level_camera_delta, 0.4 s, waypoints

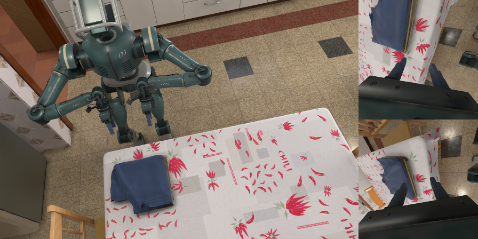R -490 1234 712, 14 88 -46, -17 48 86, 60. L -294 1235 750, 2 88 -47, -15 47 87, 60. Base. Camera 1404, -9 85 51, 99 11 0

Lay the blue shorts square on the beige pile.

done
